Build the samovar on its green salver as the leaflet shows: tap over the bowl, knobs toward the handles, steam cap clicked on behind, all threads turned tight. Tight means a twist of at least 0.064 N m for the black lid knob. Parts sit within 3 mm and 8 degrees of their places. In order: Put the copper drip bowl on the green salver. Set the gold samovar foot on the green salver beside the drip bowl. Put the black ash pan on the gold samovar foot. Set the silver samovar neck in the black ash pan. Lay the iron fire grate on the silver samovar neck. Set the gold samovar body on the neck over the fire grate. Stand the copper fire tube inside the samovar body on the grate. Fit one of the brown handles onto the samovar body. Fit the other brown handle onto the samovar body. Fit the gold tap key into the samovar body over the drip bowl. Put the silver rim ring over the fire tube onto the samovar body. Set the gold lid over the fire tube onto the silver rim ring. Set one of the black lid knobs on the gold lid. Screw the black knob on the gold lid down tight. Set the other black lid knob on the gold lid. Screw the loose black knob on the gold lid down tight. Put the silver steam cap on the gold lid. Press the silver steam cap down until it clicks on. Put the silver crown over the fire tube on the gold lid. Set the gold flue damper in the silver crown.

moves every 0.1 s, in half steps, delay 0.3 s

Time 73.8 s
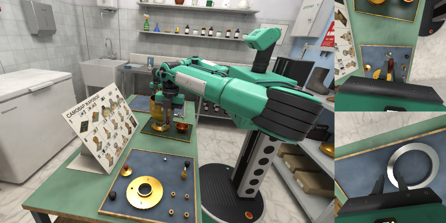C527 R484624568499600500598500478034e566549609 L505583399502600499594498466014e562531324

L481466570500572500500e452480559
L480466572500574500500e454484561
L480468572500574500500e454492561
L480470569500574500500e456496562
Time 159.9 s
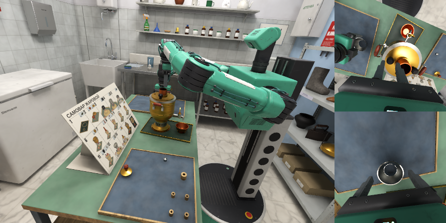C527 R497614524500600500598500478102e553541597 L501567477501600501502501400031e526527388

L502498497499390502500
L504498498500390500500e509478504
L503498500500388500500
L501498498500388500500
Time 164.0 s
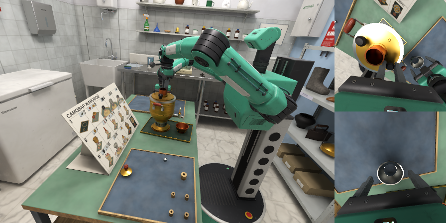C527 R497614524500600500598500478102e553541597 L501575477500600500468500595024e535508391

L504498498500608500500e484532496
L504498498500608500500
L504498498500606500500e487530498
L503500500500606500500
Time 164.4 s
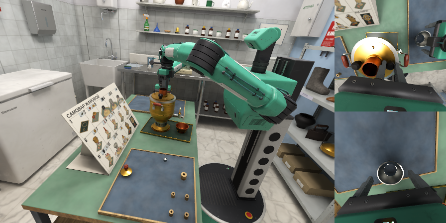C527 R497614524500600500598500478102e553541597 L501575477499600500552500586024e531514389

L503498500500606500500e488528499
L504498498500608500500
L504498498500608500500e490526500
L504500498499606502500
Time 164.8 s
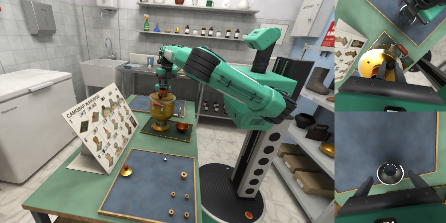C527 R497614524500600500598500478102e553541597 L501575477499600501597500524024e529521387

L504498498500606500500e491526499
L504498498500606500500
L502498497502590501500
L502498497502552501500
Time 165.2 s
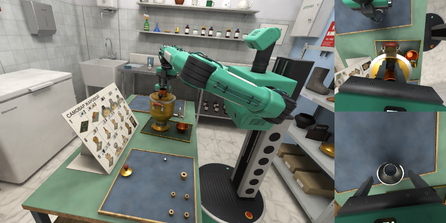C527 R497614524500600500598500478102e553541597 L501575477500600501586501449024e527526387

Le499500502
hold
hold
L503498500500500500510
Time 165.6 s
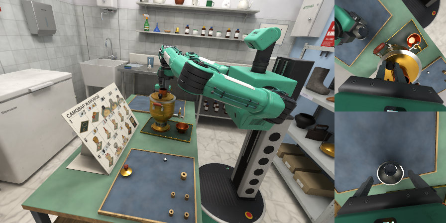C527 R497614524500600500598500478102e553541597 L501575477500600501541501409024e525530387

L503498500500500500507
hold
hold
L502496497502490501500
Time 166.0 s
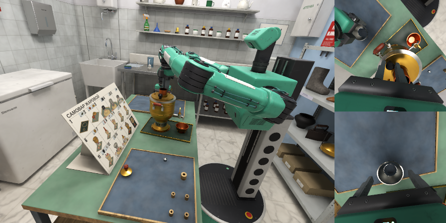C527 R497614524500600500598500478102e553541597 L501575477500600501540501408034e525530387

L501492496500464500500
L500488497500436500500
L500484497500412500500e509474504
L501480498500398500500e512466504
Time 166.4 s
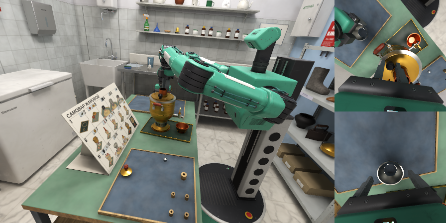C527 R497614524500600500598500478102e552541597 L502575477500600501543501410031e525529387

L502478497500392500500e513466502
L504480498500390500500e513468507
L502482497500390500500e513468507
L501480498500390500500e514468508
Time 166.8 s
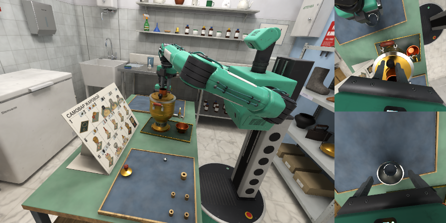C527 R497614524500600500598500478102e553541597 L501572477500600501586501449031e527524387

L501484498500390500500e513468509
L502490497500390500500e513470509
L502494497500390500500e513472509
L502498497500390500500
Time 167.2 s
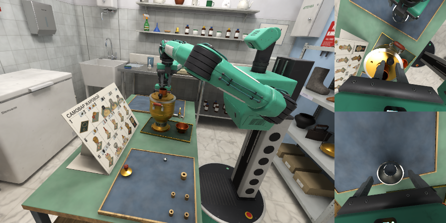C527 R497614524500600500598500478102e553541597 L501568477499600500597500526031e530517388

L501498498500390500500e515472511
L501498498500390500500
L502498497502390501500e518470513
L502500497502390501500
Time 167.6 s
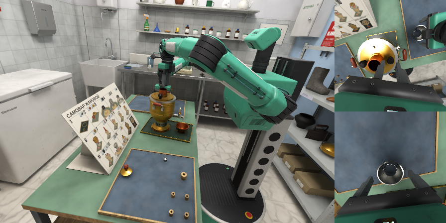C527 R497614524500600500598500478102e553541597 L501567477500600499548501588031e534510389

L502502497502390501500e519470514
L501508498500390500500
L501516498500390500500e518474520
L501522498502392501500e516474522
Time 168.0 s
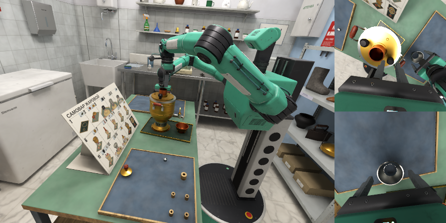C527 R497614524500600500598500478102e553541597 L501567477500600500480500598031e538503391

L504524498502392501500e518474523
L504522498500400500500e517478524
L502516497500424500500e512486521
L502508497500450500500e507492515
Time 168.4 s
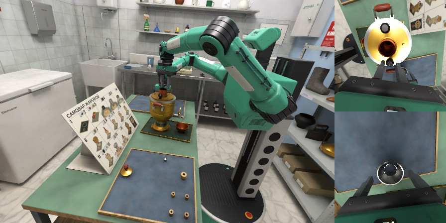C527 R497614524500600500598500478102e553541597 L501571477500600500411500545031e542497395

L502502497502476501500
hold
hold
hold
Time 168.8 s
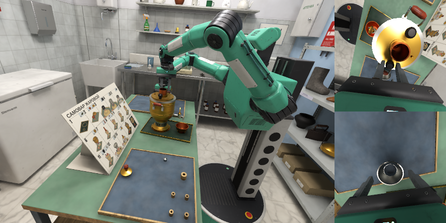C527 R497614524500600500598500478102e552541597 L501574477500600500400500492031e546492399

L503498500500502500490
hold
L501498498500500500500
hold
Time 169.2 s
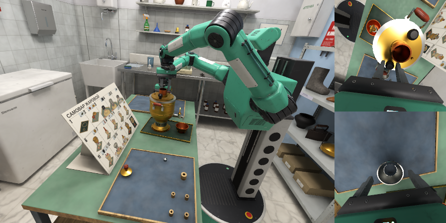C527 R497614524500600500598500478102e552541597 L501575477500600501401500486031e546492399

L502500497500516500496
L504500498500558500500
L504500498500594500500e471536479
L502500497500608500500
L501502498500610500500e470542481
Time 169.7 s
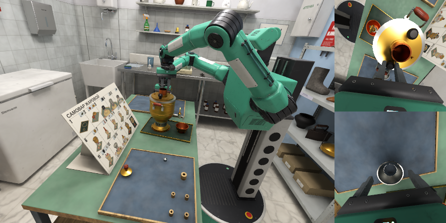C527 R497614524500600500598500478102e552541597 L501575477500600501401500487024e546493399

L501502498500610500500
L501502498500610500500e473540486
L501502498500610500500
L501502498500610500500e475540490
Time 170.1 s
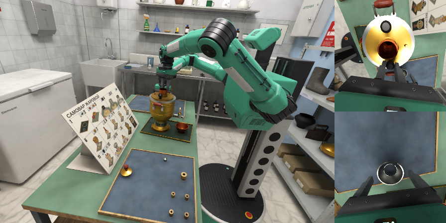C527 R497614524500600500598500478102e552541597 L501575477500600500414500551024e540500394

L503502500500610500500
L503502500500612500500e479538492
L503502500500612500500
L503502500500610500500e482536497
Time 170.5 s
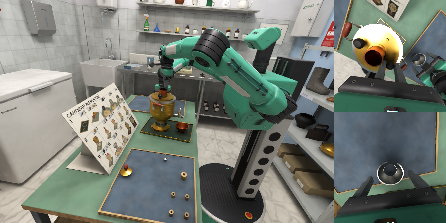C527 R497614524500600500598500478102e553541597 L501575477500600500487500599024e535507391

L503502500500610500500
L503502500500612500500e484534498
L503502500500612500500
L503502500500610500500e486532499
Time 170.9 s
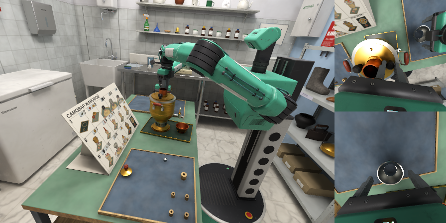C527 R497614524500600500598500478102e553541597 L501575477500600500563500578024e531514389

L503502500500610500500
L504502498500610500500e488530499
L504502498500612500500
L504502498500612500500e490526500
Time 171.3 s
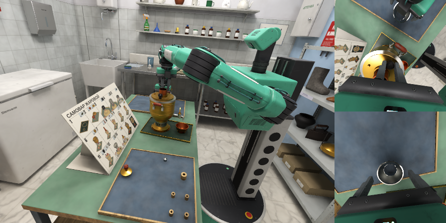C527 R497614524500600500598500478102e553541597 L501575477500600500600500508024e529521388

L504502498500610500500
L504502498502594501500
L503502500500554500500
hold
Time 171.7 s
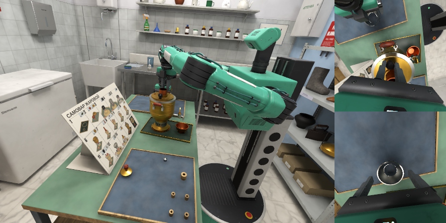C527 R497614524500600500598500478102e553541597 L501575477500600500575500434024e526526387

hold
L501498498500500500500
hold
hold
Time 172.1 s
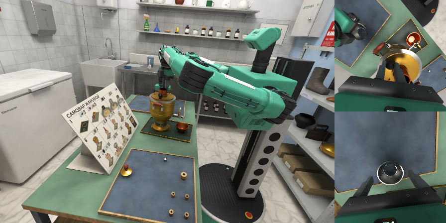C527 R497614524500600500598500478102e553541597 L501575477500600500540500408024e525530387

hold
L502498497500500500510
L504498498500500500503
hold
L501496498500482500500
L500490497500456500500
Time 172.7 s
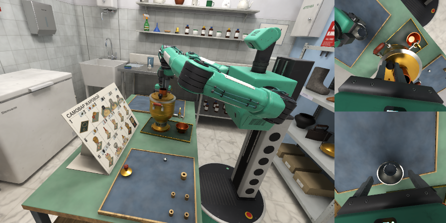C527 R497614524500600500598500478102e553541597 L501575477500600500540500408025e525530387

L501486498500428500500e506482502
L502482497500406500500e509472504
L504480498500394500500e511468505
L502480497499390502500e511468505
